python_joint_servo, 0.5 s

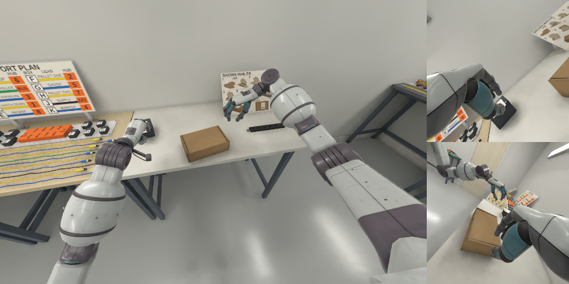R joints 73 32 -33 68 97 -90 -68, 802 -197 1023, 0 26 -97, -1 96 26, 31, tips 22 32 153, 30 84 155, 6 84 155. L joints 28 25 -7 120 4 -51 15, 746 265 1005, 63 8 -77, -77 13 -62, 25, tips 22 -36 153, 30 -80 155, 6 -80 154. Torso joints 509. Base. Head -7 45. Camera 176 -10 1482, 70 -9 -71, -12 -99 0
right.servo_j([1.280, 0.554, -0.574, 1.194, 1.698, -1.579, -1.191])
right.gripper.move(0.031)
right.move_thumb(0.022, 0.032, 0.153)
right.move_index(0.030, 0.084, 0.155)
right.move_middle(0.006, 0.084, 0.155)
left.servo_j([0.490, 0.442, -0.130, 2.102, 0.076, -0.888, 0.254])
left.gripper.move(0.025)
left.move_thumb(0.022, -0.036, 0.153)
left.move_index(0.030, -0.080, 0.155)
left.move_middle(0.006, -0.080, 0.154)
torso.move(0.509)
base.move(0.000, 0.000, 0.000)
head.move(-0.121, 0.786)

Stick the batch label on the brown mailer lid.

right.gripper.move(0.032)
right.move_thumb(0.022, 0.032, 0.154)
left.servo_j([0.448, 0.193, 0.008, 2.058, -0.324, -0.778, 0.457])
left.move_thumb(0.021, -0.036, 0.153)
left.move_index(0.030, -0.080, 0.154)
left.move_middle(0.006, -0.081, 0.155)
